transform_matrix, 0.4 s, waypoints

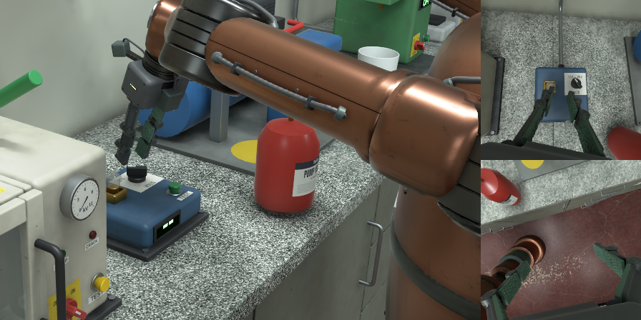R 265 -625 358, 0 0 -100, 0 -100 0, 138. L 731 -166 157, 36 -10 -93, -26 -97 0, 32. Camera -39 875 727, 43 -80 -41, -87 -50 6
right matrix: 1.000 0.000 -0.001 0.265 0.000 -1.000 0.000 -0.625 -0.001 0.000 -1.000 0.358; gripper: 0.138
left matrix: 0.896 -0.259 0.361 0.731 -0.240 -0.966 -0.096 -0.166 0.373 -0.001 -0.928 0.157; gripper: 0.032

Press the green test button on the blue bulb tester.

right matrix: 1.000 0.000 0.000 0.265 0.000 -1.000 0.000 -0.626 0.000 0.000 -1.000 0.358
left matrix: 0.896 -0.259 0.360 0.682 -0.241 -0.966 -0.094 -0.226 0.372 -0.002 -0.928 0.129; gripper: 0.000
